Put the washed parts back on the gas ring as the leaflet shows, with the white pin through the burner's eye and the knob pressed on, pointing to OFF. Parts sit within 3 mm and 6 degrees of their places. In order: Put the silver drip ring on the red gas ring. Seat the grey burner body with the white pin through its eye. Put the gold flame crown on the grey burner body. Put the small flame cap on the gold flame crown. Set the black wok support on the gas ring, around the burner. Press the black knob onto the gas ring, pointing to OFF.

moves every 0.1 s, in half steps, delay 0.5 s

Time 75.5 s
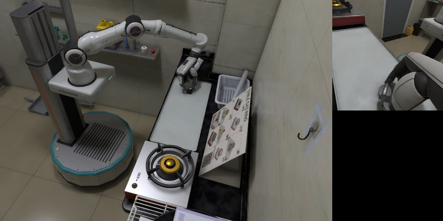C546 R542759549525591467409510460014t521542676i522594678m509561594r486558583l470557575e458666566

R465460422500490500500r500502499
R461468415500488500500
R460472411499488502500
R457474408499488502500t506549478
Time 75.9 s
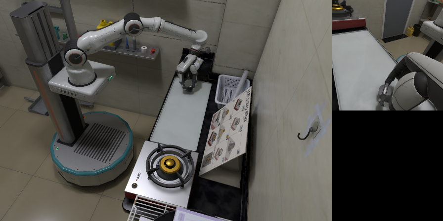C546 R540750544526591468410511457014t522543675i521595678m509563590r486559580l469559573e455657564

R459476407498488501500
R458476403498488501500
R459476405499488502500
R457476406499488502500
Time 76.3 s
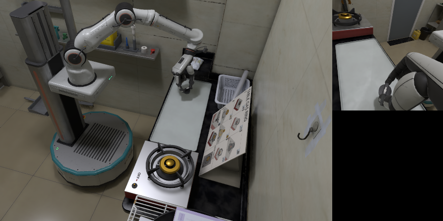C546 R533743528529591470414511450015t522543675i521595678m509564589r486561580l469559572e445641556

R457476406498488501500
R459476405498488501500
R459476405498488501500
R458476403498488501500
